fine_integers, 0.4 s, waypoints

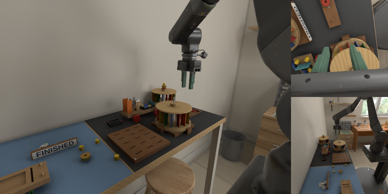R 509 -258 973, -1 -1 -100, -98 20 0, 39. Base. Camera 93 339 1117, 75 -60 -28, -63 -78 0
50899,-25764,97312,19813,-24239,57,3904,0,0,0

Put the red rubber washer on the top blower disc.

52338,-35351,94153,21349,-23051,12,4204,-14,-4,-1
